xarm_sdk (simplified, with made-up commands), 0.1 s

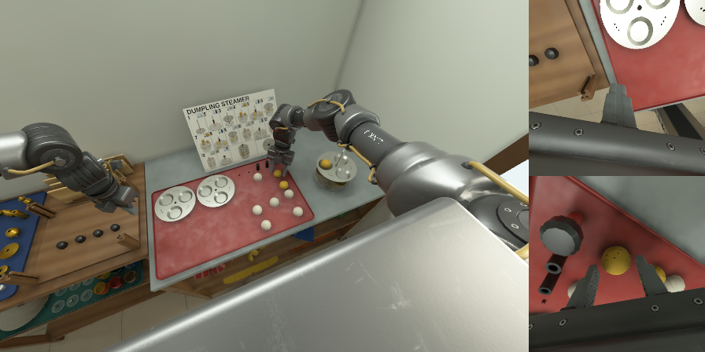R 591 -286 36, -15 15 -98, -71 -70 0, 52. L 521 267 187, 0 0 -100, -50 -87 0, 0. Base. Head -22 54. Camera 118 -27 746, 54 -22 -81, -37 -93 0
right.set_servo_cartesian([591.1, -285.6, 36.2, 180.0, 12.2, -45.2])
right.set_gripper_position(402)
left.set_servo_cartesian([520.8, 267.0, 187.2, 179.9, 0.2, -30.0])
left.set_gripper_position(0)
base.move(0.0, 0.0, 0.0)
head.move(-21.9, 54.3)

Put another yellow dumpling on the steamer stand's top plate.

right.set_servo_cartesian([592.3, -285.9, 26.4, 180.0, 12.0, -45.2])
left.set_servo_cartesian([520.9, 267.2, 187.1, 179.9, 0.2, -30.0])
left.set_gripper_position(4)
base.move(-0.2, -0.1, 0.0)
head.move(-22.0, 54.3)
